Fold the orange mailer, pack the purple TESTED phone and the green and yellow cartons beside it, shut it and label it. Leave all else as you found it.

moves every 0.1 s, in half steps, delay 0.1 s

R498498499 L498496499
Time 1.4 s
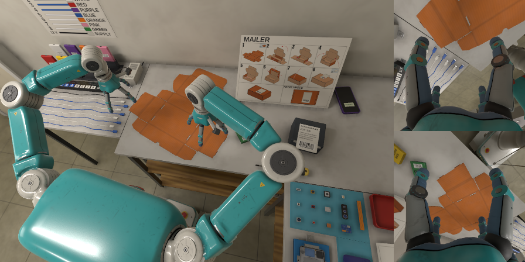C561 R486673350501600501406500534126t500427623i572500623m500572623r428500623e534631297 L393674393499600500594501466126t500573623i573500623m500427623r427500623e327632368

R500490497e502514507 L500490497e502506504
R500474497e503528515 L500474497e504512508
R498462499e499528520 L498462499e505508509
R497458497501500498500e496520520 L498458499e506500508
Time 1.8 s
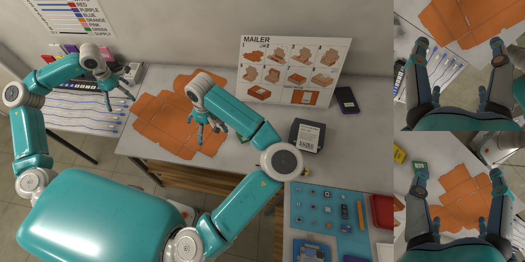C561 R486669350500600500406500534126t500427623i572500623m500572623r428500623e535635300 L393670393499600499594500466126t500573623i573500623m500427623r427500623e327634369

R498466499e494516516 L500466497e508496506
R500484500500500500500e493524515 L500484497e508506506
Re497524510 Le502514504
L500500500
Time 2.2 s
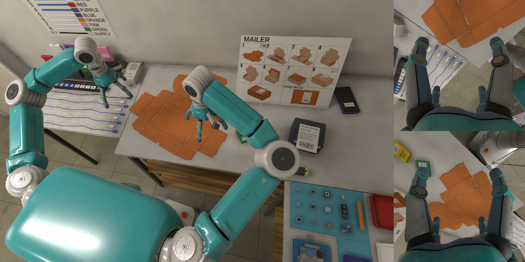C561 R486665350500600501406500534126t500427623i572500623m500572623r428500623e533640303 L393666393499600499594500466126t500573623i573500623m500427623r427500623e328634371

hold
hold
hold
B500500504
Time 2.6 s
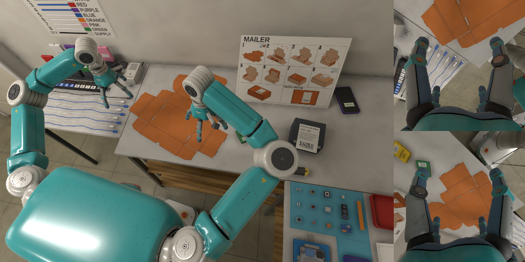C561 R486665350501600501406500534126t500427623i572500623m500572623r428500623e533640303 L393666393499600499594501466126t500573623i573500623m500427623r427500623e329635371

L498496499 B499500514
B497500528
B495501540
R497496497 L497496497 B495502550
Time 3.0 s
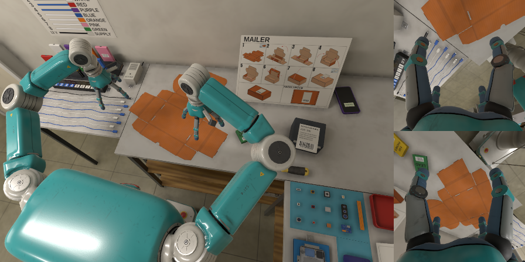C561 R480664354501600501404500527126t500427623i572500623m500572623r428500623e531640310 L384666390499600499596501472126t500573623i573500623m500427623r427500623e321635363

B494504560
R497500503 L497500500 B493505568
R498498499500498500500 B493507576
R498496499 B493510579
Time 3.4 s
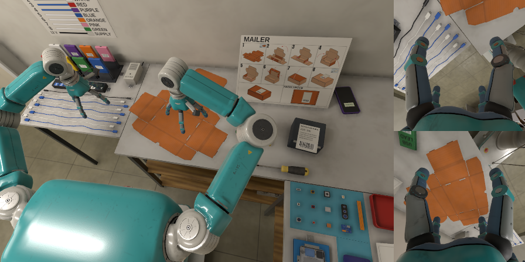C561 R463664362500600501400500509126t500427623i572500623m500572623r428500623e520640329 L362666380499600499600501491126t500573623i573500623m500427623r427500623e305635343

L499498502 B492513580
R500498500 B492515581
B493518582
B495520576
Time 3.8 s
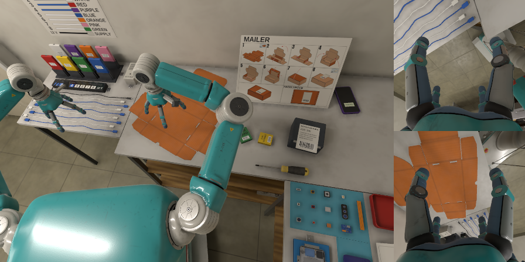C561 R442664368500600501401500488126t500427623i572500623m500572623r428500623e505640347 L339665365500600499599501511126t500573623i573500623m500427623r427500623e292635317

B496523568
B498525558
B500527548
R498498499 B501528531
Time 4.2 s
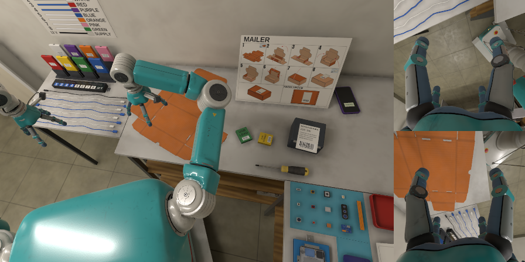C561 R425664370500600501404500473126t500427623i572500623m500572623r428500623e491640359 L325665351500600499596501526126t500573623i573500623m500427623r427500623e285635296

R503498500 L502498501 B502530512
R507496498500502500500 L506496499 B495531499
B480532482
R506494492 B465529488
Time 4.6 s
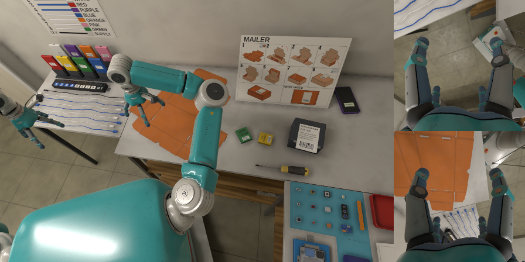C561 R432665366500600500402501478126t500427623i572500623m500572623r428500623e497640350 L330666352500600498598501522126t500573623i573500623m500427623r427500623e288635297

L503490490 B455526488
B448524482
B448522481
R501498498 B454519485
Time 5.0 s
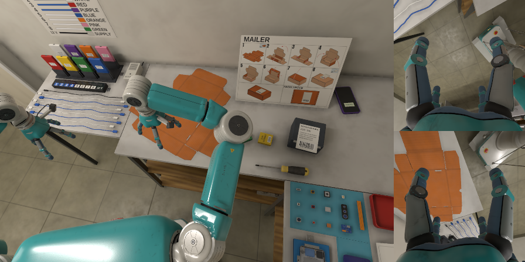C561 R448664339500600501401500489126t500427623i572500623m500572623r428500623e511640318 L345665337499600499599501511126t500573623i573500623m500427623r427500623e297635289

B464517492
B479515502
hold
hold
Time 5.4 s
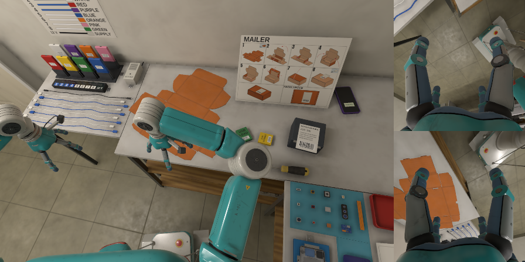C561 R453664327500600501400500493126t500427623i572500623m500572623r428500623e515640303 L350665329499600499600501507126t500573623i573500623m500427623r427500623e300635282

R497500503
hold
hold
hold
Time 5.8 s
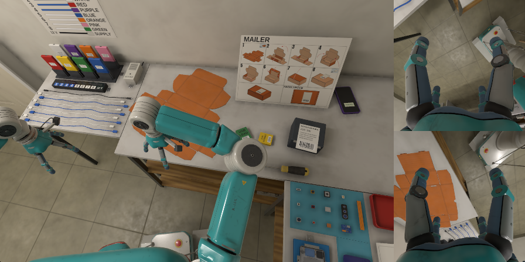C561 R451664327500600501400500491126t500427623i572500623m500572623r428500623e514640305 L348665328499600499600501508126t500573623i573500623m500427623r427500623e299634280

hold
hold
hold
hold
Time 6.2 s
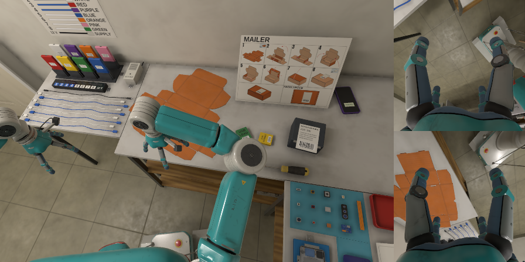C561 R451665328500600501400500491126t500427623i572500623m500572623r428500623e513640305 L348666328499600499600501509126t500573623i573500623m500427623r427500623e299635280

B502500497
B510500486
B526499468
R502502507 L501502508 B538498446
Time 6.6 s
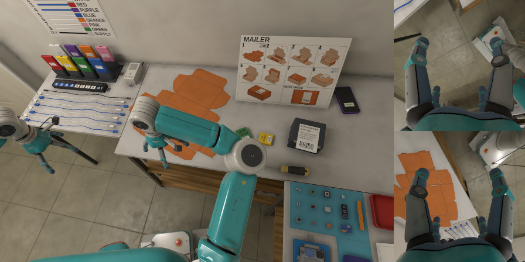C561 R452664330501600501400501493126t500427623i572500623m500572623r428500623e515640308 L350665332500600500600500507126t500573623i573500623m500427623r427500623e300634287

L507504511 B544497429
B547495425
B545492437
B541490454
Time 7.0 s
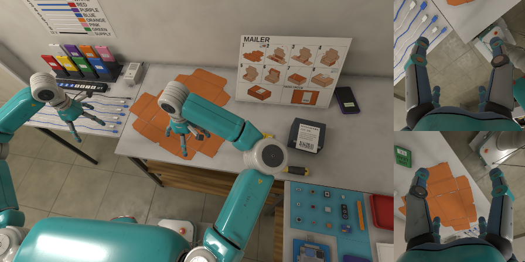C561 R476665340501600501401501515126t500427623i572500623m500572623r428500623e531640302 L376665365499600499599501484126t500573623i573500623m500427623r427500623e317635331

B531488477
L497496495 B517486504
R492492491 L490492490
hold
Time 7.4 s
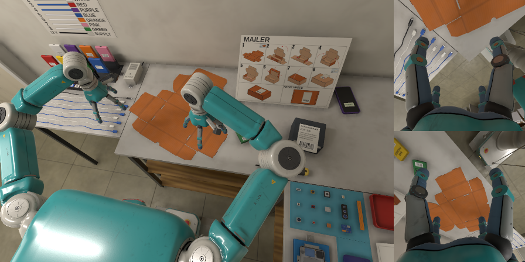C561 R482665345500600501402500520126t500427623i572500623m500572623r428500623e535640305 L384665375499600499598501479126t500573623i573500623m500427623r427500623e323634344

hold
hold
hold
hold
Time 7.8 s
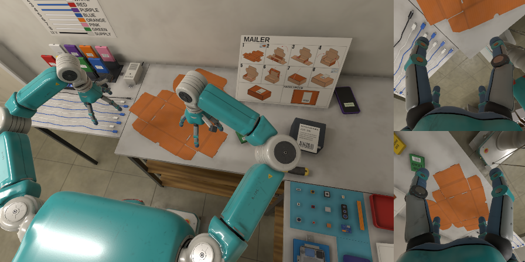C561 R481665346501600501402501520126t500427623i572500623m500572623r428500623e535640306 L382666375499600499598501480126t500573623i573500623m500427623r427500623e322635343

hold
hold
hold
B500500500
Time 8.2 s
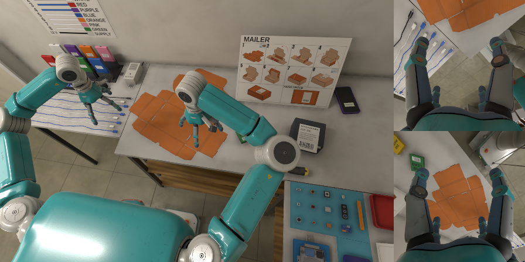C561 R481665346501600501402500520126t500427623i572500623m500572623r428500623e535640306 L383666375499600499598501480126t500573623i573500623m500427623r427500623e322635343

hold
L504500495498502499500
L508502491497504495500
L511504486492506491500
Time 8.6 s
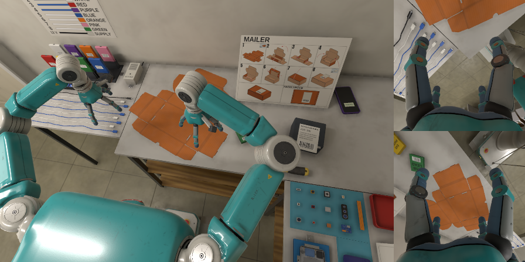C561 R481665346501600501402500520126t500427623i572500623m500572623r428500623e535640306 L384666374501600498598499479126t500573623i573500623m500427623r427500623e322635343

L517506483489508488500e494502498
L523508478487510484500e494502498
L526506472484512482500e496504499
L530508467479512478500e493512499
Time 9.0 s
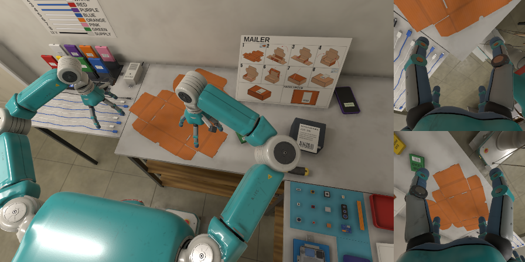C561 R481665346501600501402500520126t500427623i572500623m500572623r428500623e535640306 L389668369512599487595485472126t500573623i573500623m500427623r427500623e321636343

L535504464478512474500e491512498
L540502458476514470500e490512497
L543498455474512466500e491512498
L544488456472510461500e490510497
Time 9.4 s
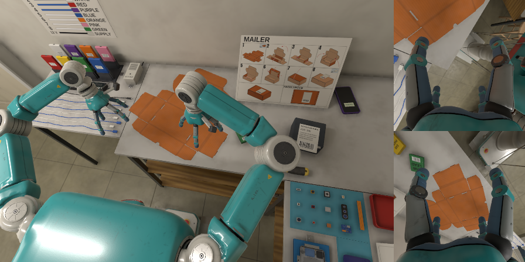C561 R481665346501600500402500520126t500427623i572500623m500572623r428500623e535640306 L398669360531590468586459469126t500573623i573500623m500427623r427500623e320638343

L545482454469508459500e488514495
L546474457469504456500e488520498
L546466463466500454500e487520497
L545456467464494452500e485518496
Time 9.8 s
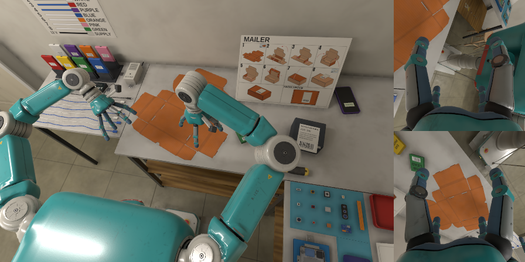C561 R481665346501600501402500520126t500427623i572500623m500572623r428500623e535640306 L409664351556565448566428480126t500573623i573500623m500427623r427500623e318642342

L545450477463490451500e484520494
L540446492461484453500e490516497
L535440508460476454500e488516495
L529442524459470456500e487518494
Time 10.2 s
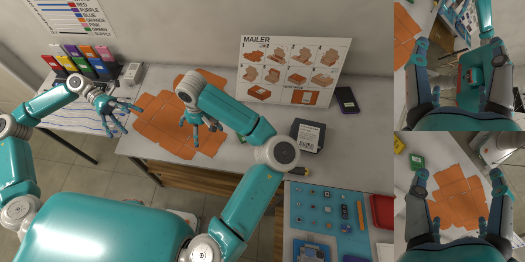C561 R481664346501600501402500520126t500427623i572500623m500572623r428500623e535640306 L418651349579525444536407511126t500573623i573500623m500427623r427500623e315645341

L524450543459464458500e488522495
L520456563457458464500e487522494
L514466581456452472500e485522493
L505480600455444479500e489514494
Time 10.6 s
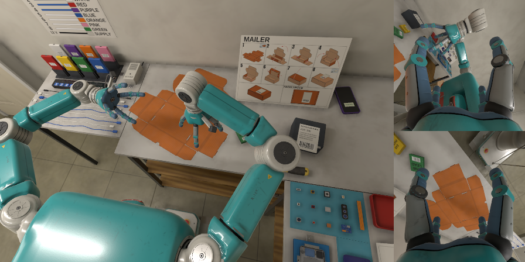C561 R481665346501600501402500520126t500427623i572500623m500572623r428500623e535640306 L423641364595487471502411546126t500573623i573500623m500427623r427500623e312649340

L500500614455438489500e489510494
L495518620457436501500e491506495
L487536616461438512500e498500499
L482540604468444520500e497492497
